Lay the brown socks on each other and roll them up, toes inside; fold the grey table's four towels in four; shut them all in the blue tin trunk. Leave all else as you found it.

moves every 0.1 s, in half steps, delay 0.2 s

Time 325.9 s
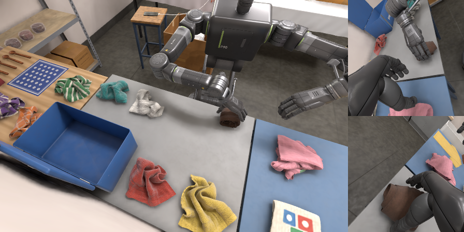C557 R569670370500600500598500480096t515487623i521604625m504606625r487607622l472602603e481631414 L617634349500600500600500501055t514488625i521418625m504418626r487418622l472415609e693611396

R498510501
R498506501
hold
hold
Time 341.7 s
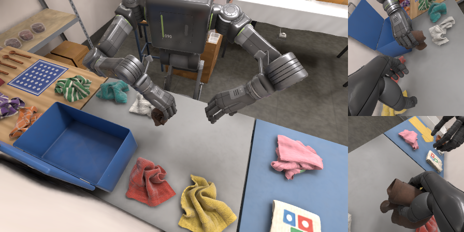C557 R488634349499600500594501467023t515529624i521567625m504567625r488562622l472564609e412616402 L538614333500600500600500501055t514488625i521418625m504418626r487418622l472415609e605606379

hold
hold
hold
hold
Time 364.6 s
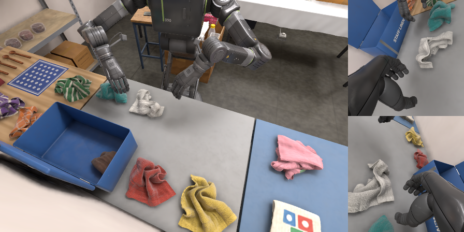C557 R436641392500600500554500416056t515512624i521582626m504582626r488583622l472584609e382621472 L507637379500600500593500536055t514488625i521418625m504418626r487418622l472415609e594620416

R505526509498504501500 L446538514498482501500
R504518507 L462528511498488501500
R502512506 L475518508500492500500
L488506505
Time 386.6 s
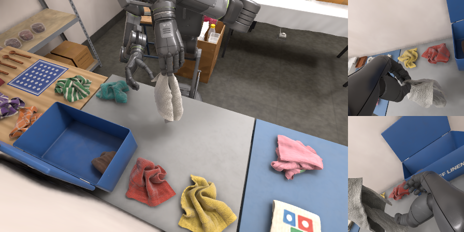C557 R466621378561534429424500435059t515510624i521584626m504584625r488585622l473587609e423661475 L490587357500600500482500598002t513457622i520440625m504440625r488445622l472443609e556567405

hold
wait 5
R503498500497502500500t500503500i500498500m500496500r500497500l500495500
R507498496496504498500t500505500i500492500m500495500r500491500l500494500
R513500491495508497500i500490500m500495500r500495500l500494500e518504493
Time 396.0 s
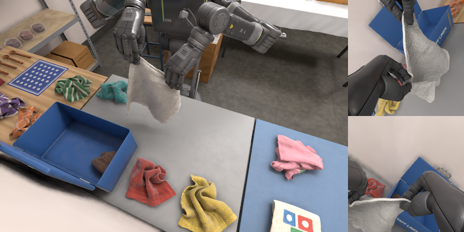C557 R469580361498597475474475407000t513537625i517551626m504551625r488547622l472549609e418577434 L499602358493600496579508561002t516456622i521439625m504440625r488445622l472443609e585588406

R497488503498500501500 L501504502
hold
hold
hold
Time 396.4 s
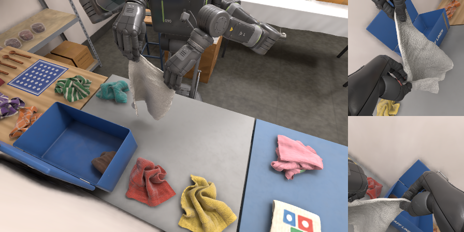C557 R469577361493597475477474406000t513537625i517551626m504551625r488547622l472549609e420574435 L498603358492600495581510558001t517456622i521439625m504441624r488445622l472443609e585590406

hold
hold
Lt500489495i500511497
Lt500499499i500504499m500498500r500494500l499494501
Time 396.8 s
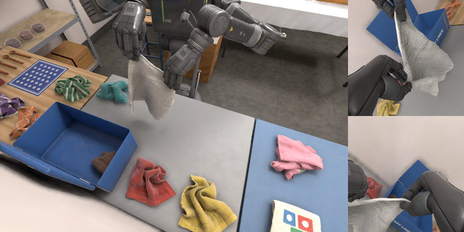C557 R469577361493597475477474406000t513537625i517551626m504551625r488547622l472549609e420574435 L498603358492600495581510558001t517456622i521439625m504441624r488445622l472443609e585590406

Lt499516502i500492500m500488501r500488500l499487501
Lt498526502i499485500m500485500r500479500l499481500
Lt498525502i500484501m500486501r500484500l501485499
Lt499514500i500491500m500492500l501490499
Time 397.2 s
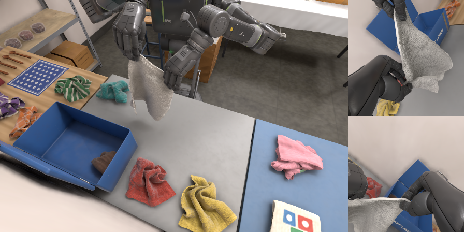C557 R469577361493597475476474406000t513537625i517551626m504551625r488547622l472549609e419574435 L498603358492600495581509558015t516465623i521435625m504434625r488436622l471434610e585590406

Lt500504500
Lr500499500
hold
L500498503
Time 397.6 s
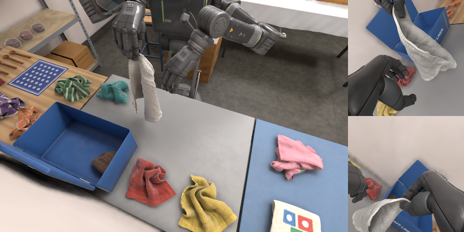C557 R469577361493597475476474406000t513537625i517551626m504551625r488547622l472549609e419574435 L498603358493600495581509558045t515483624i521423625m504423625r488423622l472421609e585590406

hold
L501498502
L501496502
L504496502500498500500
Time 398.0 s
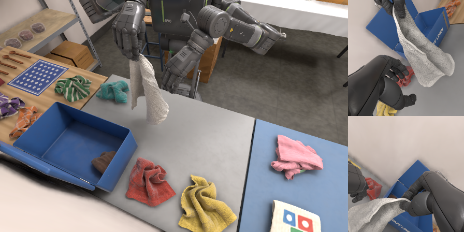C557 R469577361493597475476474406000t513537625i517551626m504551625r488547622l472549609e419574435 L498603358493600495581509558045t515483624i521423625m504423625r488423622l472420609e585590406

L507494502503496503500
L513492502507494505500e514496507
L518490503508492506500
L522488505511490509500
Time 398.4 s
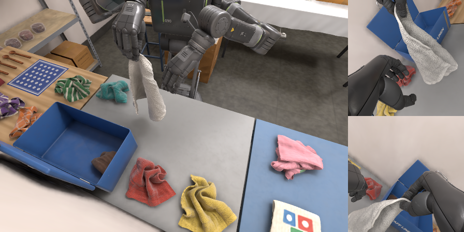C557 R469577361494597475476474406000t513537625i517551626m504551625r488547622l472549609e419574435 L500603358491600496580509560045t515483624i521423625m504423625r488423622l472420609e587590407

L522492505513488512500
L522494505515486514500
L520500504515484514500
L514506507514482517500
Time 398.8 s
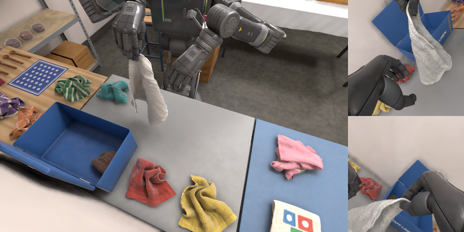C557 R469577361493597475476474406000t513537625i517551626m504551625r488547622l472549609e419574435 L504601358484599504574509566045t515483624i521423625m504423625r488423622l472420609e591590409

L508514509516480518500
L505520512514480519500
L505522512514480519500
L503524510515478521500
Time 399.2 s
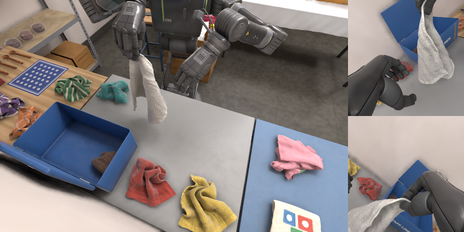C557 R469577361494597475476474406000t513537625i517551626m504551625r488547622l472549609e419574435 L506603360472595511564510576045t515483624i521423625m504423625r488423622l472420609e596594411

L503524510515478521500
L502524511514478522500
R497498503 L503522513514478522500
L503524513515480521500
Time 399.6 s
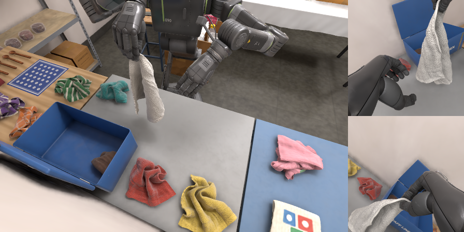C557 R469577361494597475476474406000t513537625i517551626m504551625r488547622l472549609e419574435 L507608361458590515552510585045t515483624i521423625m504423625r488423622l472420609e601599414

L502524511515480521500
L502526511515478521500
L503524513513478521500
L502524514513480521500
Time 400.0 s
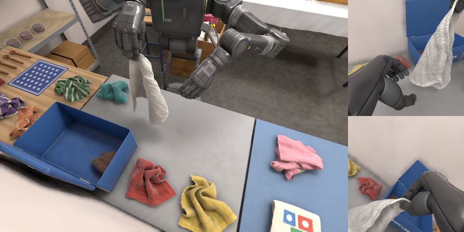C557 R469577361494597475476474406000t513537625i517551626m504551625r488547622l472549609e419574435 L507613363442580516537508592045t515483624i521423625m504423625r488423622l472420609e606604419

L500524513513478521500
L499526511511478522500e520514523
L498526510508476522500
L495526512505476522500
